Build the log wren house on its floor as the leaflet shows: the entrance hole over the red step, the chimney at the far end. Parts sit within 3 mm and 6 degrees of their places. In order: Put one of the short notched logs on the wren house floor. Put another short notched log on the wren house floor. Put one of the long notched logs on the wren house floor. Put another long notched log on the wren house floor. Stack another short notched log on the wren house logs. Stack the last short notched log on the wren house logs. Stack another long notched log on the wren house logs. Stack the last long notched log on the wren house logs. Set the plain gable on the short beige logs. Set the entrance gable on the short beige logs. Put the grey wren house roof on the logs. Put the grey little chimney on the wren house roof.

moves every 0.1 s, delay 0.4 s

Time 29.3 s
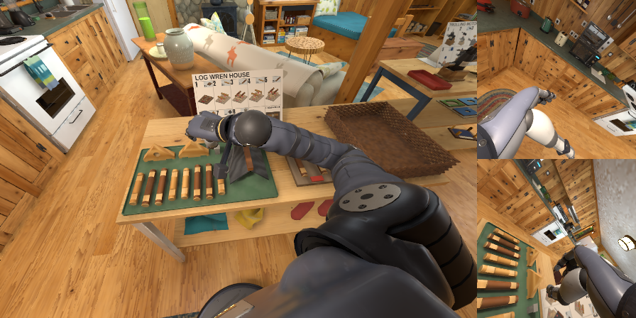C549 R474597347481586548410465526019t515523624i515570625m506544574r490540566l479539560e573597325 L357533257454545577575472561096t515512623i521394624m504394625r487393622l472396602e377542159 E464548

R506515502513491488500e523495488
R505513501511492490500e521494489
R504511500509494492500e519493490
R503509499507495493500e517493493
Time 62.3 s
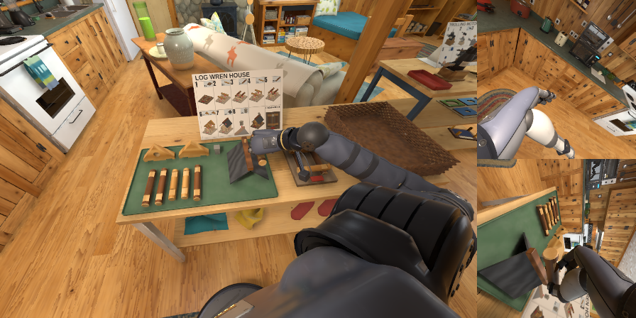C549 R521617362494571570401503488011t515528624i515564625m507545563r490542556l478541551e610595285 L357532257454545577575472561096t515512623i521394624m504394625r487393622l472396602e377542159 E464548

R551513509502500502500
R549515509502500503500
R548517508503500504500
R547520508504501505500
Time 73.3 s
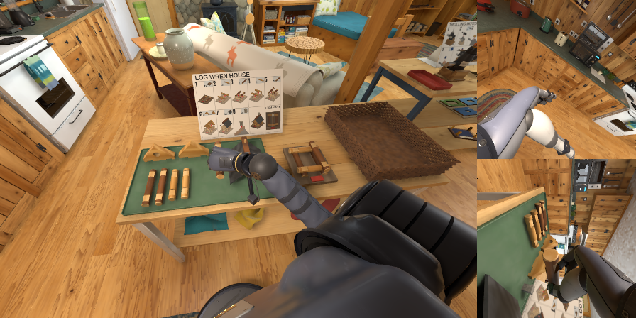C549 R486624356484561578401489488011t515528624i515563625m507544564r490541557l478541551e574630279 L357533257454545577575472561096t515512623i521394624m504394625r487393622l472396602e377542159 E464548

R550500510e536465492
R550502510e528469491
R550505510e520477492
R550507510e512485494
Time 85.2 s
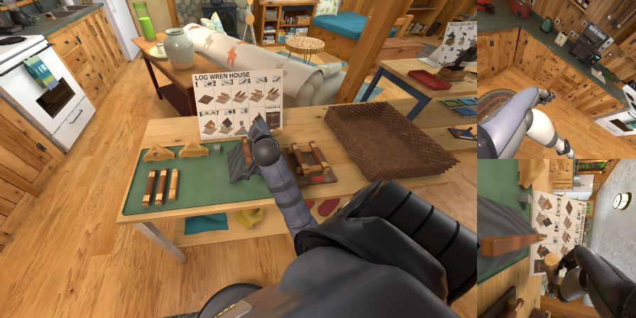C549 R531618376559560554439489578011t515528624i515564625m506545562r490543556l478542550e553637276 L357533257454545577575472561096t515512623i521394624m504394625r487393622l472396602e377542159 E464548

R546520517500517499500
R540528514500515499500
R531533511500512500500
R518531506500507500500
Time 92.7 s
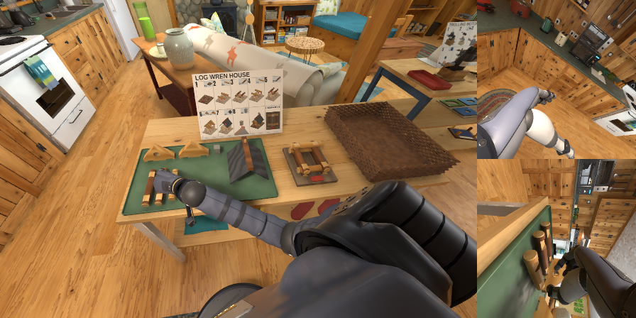C549 R437643347484559579401489488019t515524624i515571626m507543574r490540566l478539560e539636285 L357532257454545577574472561096t515512623i521394624m504394625r487393622l472396602e377542159 E464548

R499517498
R499515498
R499512497
R500510497
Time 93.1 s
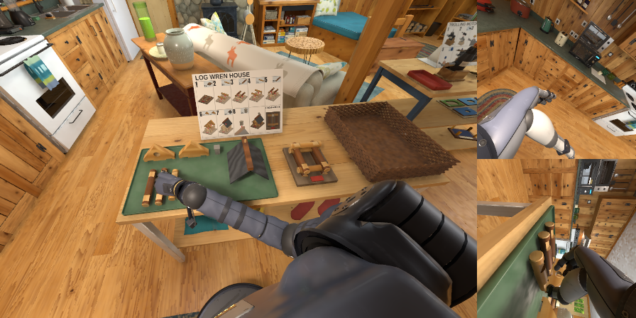C549 R437647347484559579401489488019t515524624i515571626m507543574r490540566l478539560e539636284 L357532257454545577574472561096t515512623i521394624m504394625r487393622l472396602e377542159 E464548

R499507498e509495516
R499504498e509495518
Re508495516
hold
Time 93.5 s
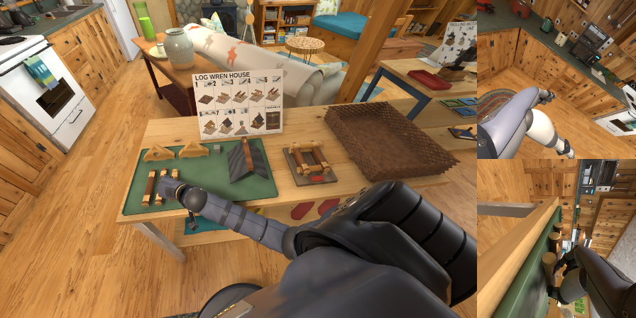C549 R437653347484559579401489488019t515524624i515571626m507543574r490540566l478539560e540636282 L357533257454545577574472561096t515512623i521394624m504394625r487393622l472396602e377542159 E464548

hold
Rt500504500i500494500
Rt500505500
Ri500493500
Rt500504500i500495500
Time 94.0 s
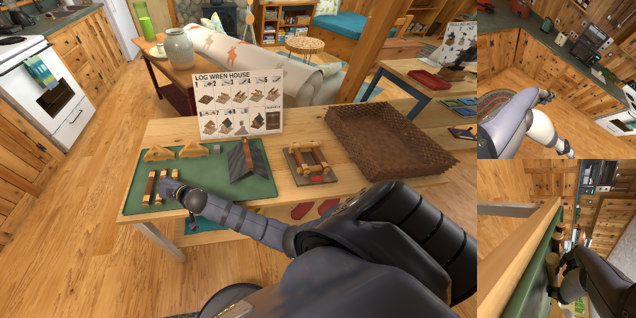C549 R437654347484559579401489488019t515524624i515571626m507543574r490540566l478539560e540636282 L357533257454545577574472561096t515512623i521394624m504394625r487393622l472396602e377542159 E464548

Rt501505499i501493498
Rt501511497i502488496m500500497r500500497l501500497
Rt502516495i503484494
R500500498m500500497r500500497
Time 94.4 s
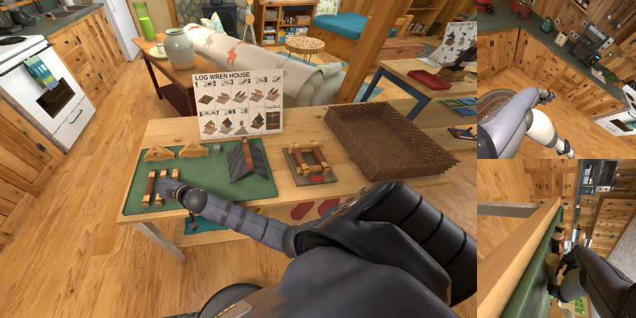C549 R437654347484559579401489488013t515527624i515566626m507543574r490540566l478539560e540636282 L357533257454545577574472561096t515512623i521394624m504394625r487393622l472396602e377542159 E464548

R503491498501502499500t501517495i502485495m500500497r500500497l501500497
R508481498501504499500m500500497
R518473499501509498500m500500497r500500497
R529470501502514496500t501516496m500500497r500500497l500500498e513496513
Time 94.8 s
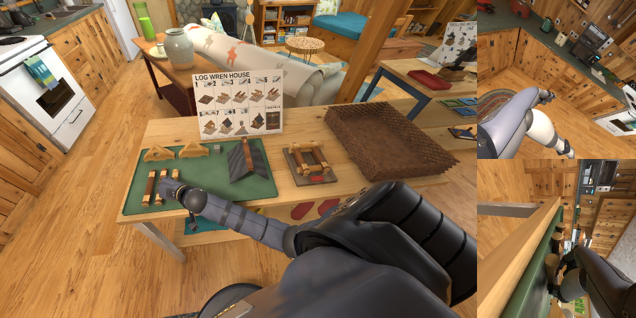C549 R437654347484559579401489488011t515528624i516563625m507544571r490540563l479539557e540636282 L357533257454545577574472561096t515512623i521394624m504394625r487393622l472396602e377542159 E464548

R536472501503517496500e515497512
R541476503503518496500m500500497r500501498l500501498
R543481504502519496500
R544482504503520496500
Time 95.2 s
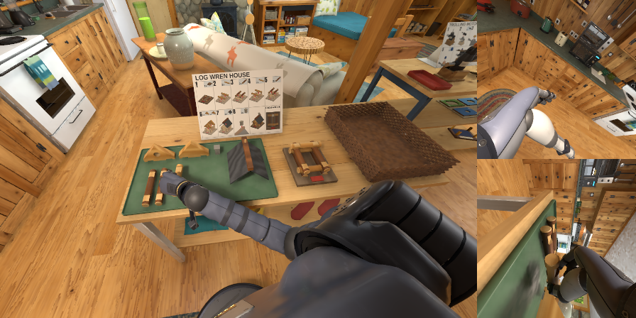C549 R443644348493558581400491498011t515528624i515563625m507544568r490540560l479539554e541637281 L357533257454545577574472561096t515512623i521394624m504394625r487393622l472396602e377542159 E464548

R545484503503520497500t501517495m500501498r499501499l500501499
R546485503503519497500
R549487504503519497500
R550488505503519498500r500501499l500501499
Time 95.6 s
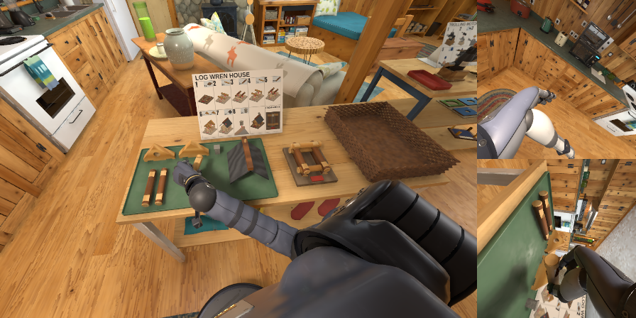C549 R462634350518555581403496524011t515528624i515563625m507544565r491541558l479540552e544637279 L357532257454545577574472561096t515512623i521394624m504394625r487393622l472396602e377541159 E464548

R550489506503519499500
R551490506503519499500
R551492506503519499500
R551493505503518499500e516497499
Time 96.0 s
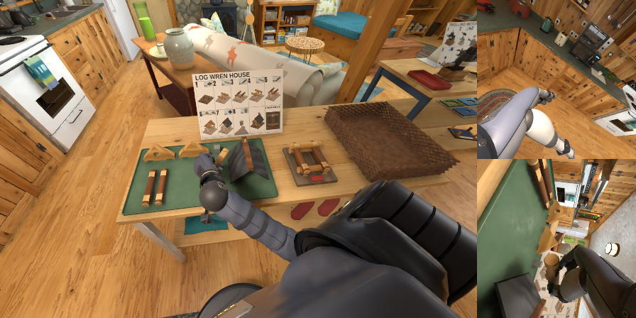C549 R484627353541552575413497550011t515528624i515563625m507545563r490541557l479541551e547638274 L357532257454545577574472561096t515512623i521394624m504394625r487393622l472396602e377542159 E464548

R552493505503517500500e516497499
R552494505502517500500
R552496506502517501500
R551498506502516502500
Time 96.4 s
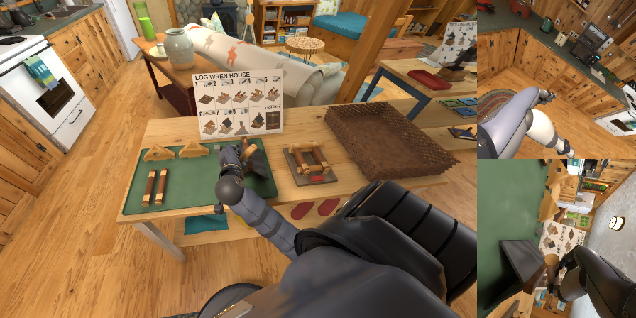C549 R507623356560549563430495571011t515528624i515563625m507545563r490542556l478542551e552638271 L357532257454545577574472561096t515512623i521394624m504394625r487393622l472396602e377541159 E464548

R551500506502515502500
R552501506501515502500
R552503506501514502500
R552507506500513503500e519493506
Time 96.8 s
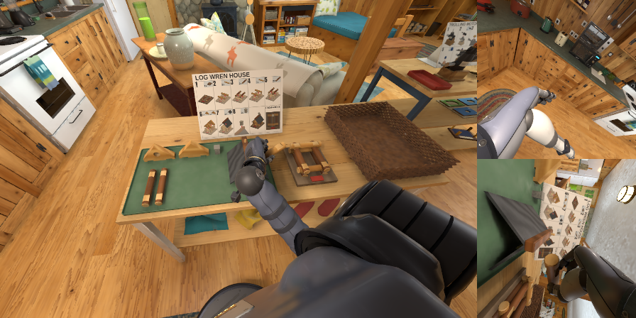C549 R530620358573549548450492586011t515528624i515563625m507545563r490542556l478542551e557637267 L357532257454545577574472561096t515512623i521394624m504394625r487393622l472396602e377542159 E464548

R551512506500513504500e518493506
R549517505499512504500
R542524504499509504500
R533530503499507503500
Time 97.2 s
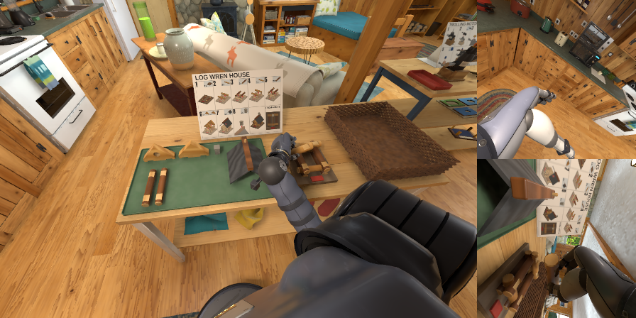C549 R554621361579552532469489595011t515528624i515563625m507545563r490542556l478542551e564636265 L357532257454545577575472561096t515512623i521394624m504394625r487393622l472396602e377542159 E464548

R519529501499504502500
R507523499
R501513498
hold
